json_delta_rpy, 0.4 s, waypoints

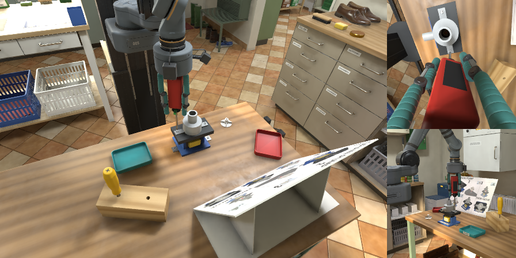R 504 1 207, -1 1 -100, 87 50 0, 48. Base. Camera 1006 -186 637, -64 32 -70, 43 90 2

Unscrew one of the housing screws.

{"arm": {"position": {"x": -29.3, "y": 17.0, "z": 35.7}, "rotation": {"roll": -0.1, "pitch": -0.1, "yaw": 0.0}, "grip": 0.30}}
